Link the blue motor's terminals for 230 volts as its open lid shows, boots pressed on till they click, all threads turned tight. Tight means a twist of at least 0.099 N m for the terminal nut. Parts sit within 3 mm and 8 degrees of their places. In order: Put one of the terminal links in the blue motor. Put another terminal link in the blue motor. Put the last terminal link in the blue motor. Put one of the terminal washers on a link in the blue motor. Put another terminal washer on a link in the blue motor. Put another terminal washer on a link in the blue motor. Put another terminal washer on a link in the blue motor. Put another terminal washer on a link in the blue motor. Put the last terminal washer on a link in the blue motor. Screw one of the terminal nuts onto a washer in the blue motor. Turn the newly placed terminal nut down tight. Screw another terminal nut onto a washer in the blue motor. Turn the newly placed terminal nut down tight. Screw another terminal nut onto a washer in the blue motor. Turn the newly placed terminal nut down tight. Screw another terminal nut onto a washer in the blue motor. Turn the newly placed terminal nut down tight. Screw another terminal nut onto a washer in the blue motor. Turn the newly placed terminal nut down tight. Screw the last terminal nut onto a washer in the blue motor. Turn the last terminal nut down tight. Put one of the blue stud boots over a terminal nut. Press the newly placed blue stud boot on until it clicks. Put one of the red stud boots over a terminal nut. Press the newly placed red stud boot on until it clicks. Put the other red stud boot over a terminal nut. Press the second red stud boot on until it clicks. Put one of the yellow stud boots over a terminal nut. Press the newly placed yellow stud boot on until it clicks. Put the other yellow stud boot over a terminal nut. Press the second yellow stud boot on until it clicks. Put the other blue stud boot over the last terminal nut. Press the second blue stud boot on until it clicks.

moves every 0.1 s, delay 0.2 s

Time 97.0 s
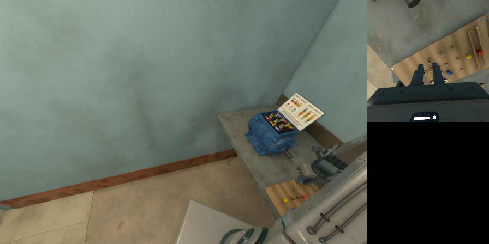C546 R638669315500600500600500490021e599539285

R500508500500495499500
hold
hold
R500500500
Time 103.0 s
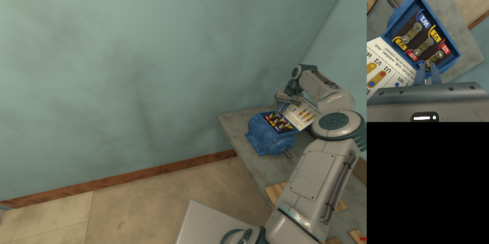C546 R631630398501600500407501536012e606571313

R500505500
R500504500
hold
hold
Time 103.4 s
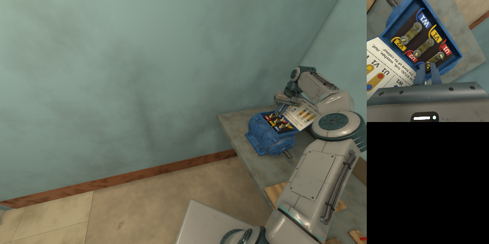C546 R631632398501600500407501536012e606571313

R500501500500524501500
R500501500500548501500
R500500500500560500500
R500500500500560500500
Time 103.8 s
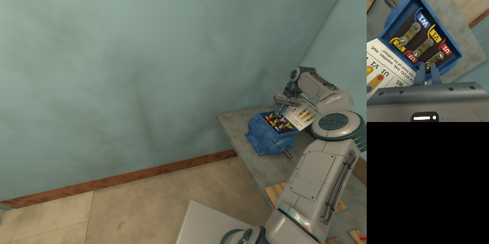C546 R631632398500600500417500555012e605570314

R500500500500560500500
R500501500500560500500
R500501500499560500500e495499501
R500501500499560500500
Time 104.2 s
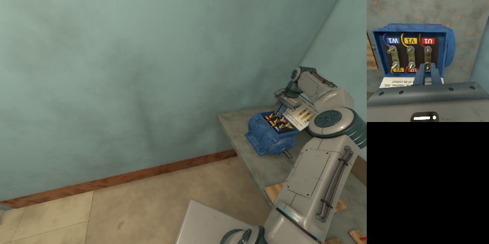C546 R631632398500600501487499599012e602568314

R500501500500560500500
R500501500500560500500
R500501500500560500500
R500501500500561500500
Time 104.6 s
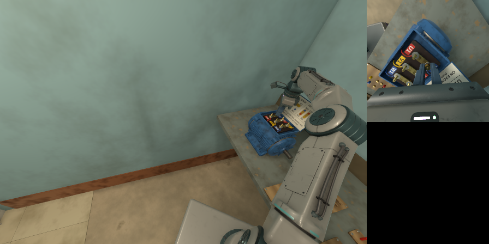C546 R631632398500600501566499575012e600567316

R500501500500561500500
R500501500500560500500
R500501500500560500500
R500501500500560500500
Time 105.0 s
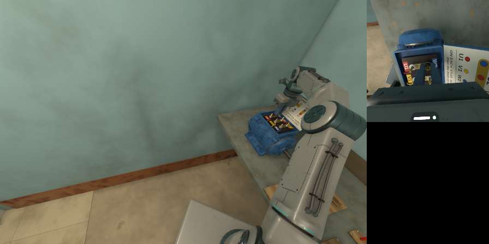C546 R631632398501600501600499499012e596565317

R500501500500561500500
R500501500500561500500
R500501500500560500500
R500501500500560500500e496500503
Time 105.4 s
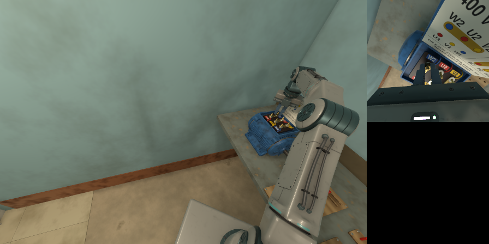C546 R631632398501600500556500417012e593564319

R500501500500560500500
R500501500500560500500
R500501499500560500500
R500501499500561500500
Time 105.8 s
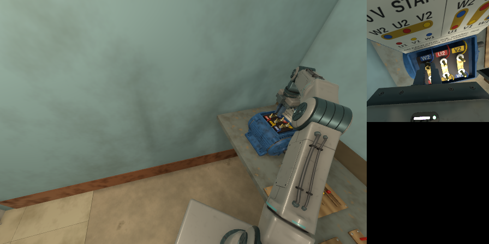C546 R631632398501600500475500403012e590564321

R500501499500561500500
R500501500500560500500
R500501500500560500500
R500501500500558500500
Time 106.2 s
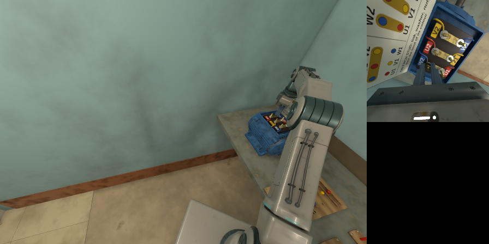C546 R631632398500600500416500446012e587564322

R500501500500547500500
R500501500500535500500
R500501499500528500500
R500502499500527500500
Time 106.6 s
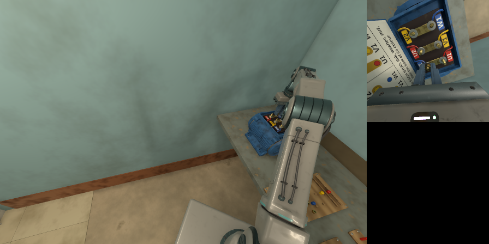C546 R631632398500600500401500517012e584564324

R501501499500521500500e492503506
R501501499499511500500
hold
hold
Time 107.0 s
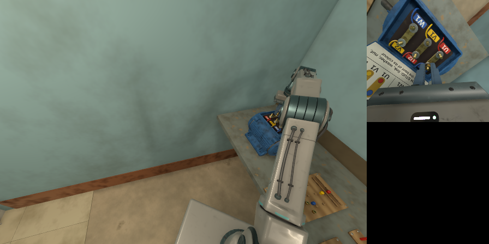C546 R631632398500600500413500549012e582565325

R500500500
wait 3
R501500500500500500510
hold
hold
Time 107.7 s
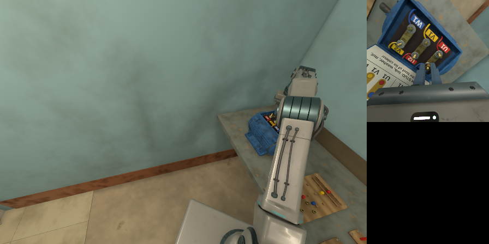C546 R631632398500600500413500549012e582566326

hold
R500500499500498500500
R500500499500480500500
R500501500500456500500
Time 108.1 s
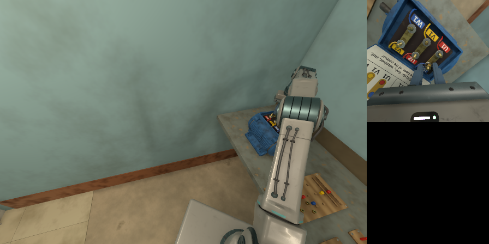C546 R631632398500600500412500548022e582566326

R500501500500441500500
R500500500500437500500
R500499500501437500500
R500500500500437500500
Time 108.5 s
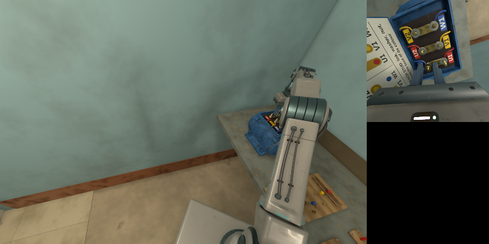C546 R631633398501600500403500478022e584565324

R500500500500437500500
R500500500500437500500
R500500499500436500500
R500500499500436500500
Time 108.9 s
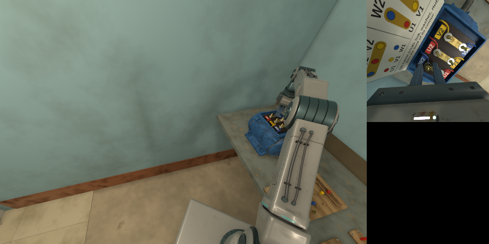C546 R631633398501600501456501410022e587564322

R500500500500437500500
R500500500500437500500
R500500500499437500500
R500500500499437500500
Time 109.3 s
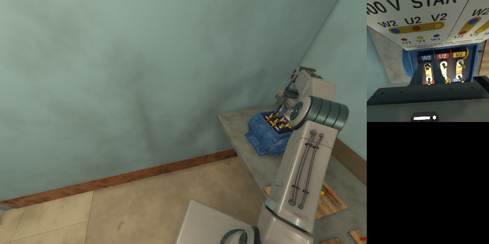C546 R631633397501600501543500410022e590563320

R500500501500437500500
R500500500500437500500
R499500500500437500500
R499500500500437500500
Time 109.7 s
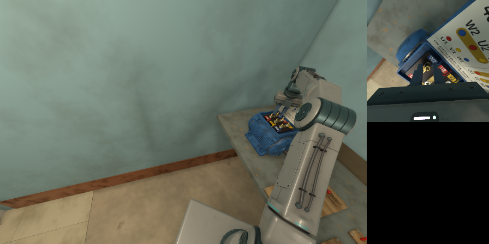C546 R632633398501600501597499477022e594564319

R500500500500436500500
R500500499500436500500
R500500500500437500500
R500500500500437500500e511505496
